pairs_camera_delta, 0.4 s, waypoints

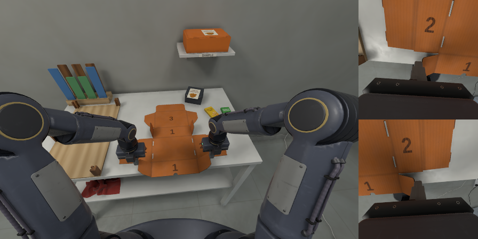R 157 174 716, 1 71 71, 100 -7 6, 0. L -201 200 691, -1 71 71, 99 -7 8, 0. Base. Head 0 45. Camera 689, 0 -70 -71

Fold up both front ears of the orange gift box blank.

R: position x=+14 y=+11 z=+14 rotation rx=-0.3 ry=-2.3 rz=+2.2 | L: position x=-15 y=+12 z=+12 rotation rx=+0.5 ry=+2.5 rz=-2.0 grip=+1 | base forward=+0 left=+0 turn_left=+0.0 | head pan=+0.1 tilt=+0.0
